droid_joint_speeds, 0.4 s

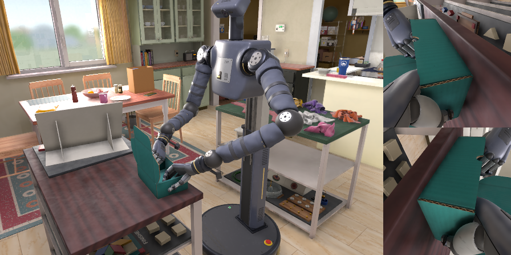R joints 14 11 -43 88 16 -31 -64, 552 14 849, 79 -6 -61, 6 100 -2, 4, tips 10 42 123, 20 61 124, 4 62 126, -12 62 122, -28 61 109. L joints 30 56 -72 95 -15 -4 6, 531 228 848, 78 8 -62, -9 100 1, 4, tips 9 -38 124, 24 -56 125, 4 -57 125, -13 -57 122, -28 -57 109. Torso joints 811. Base. Camera 901 1135 1468, -44 -83 -34, -88 47 -2

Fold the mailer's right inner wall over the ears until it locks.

[0.01, -0.06, 0.01, -0.07, -0.12, -0.04, 0.00, 0.99, -0.005, -0.002, 0.000, 0.000, 0.000, 0.000, 0.000, 0.000, 0.000, 0.000, 0.005, 0.002, 0.000, 0.000, 0.000, 0.03, -0.01, -0.03, -0.02, 0.01, 0.00, 0.01, 1.00, 0.000, 0.000, 0.000, 0.000, 0.000, 0.000, 0.000, 0.000, 0.000, 0.000, 0.000, 0.000, 0.000, 0.000, 0.000, -0.002, 0.000, 0.000, 0.000]
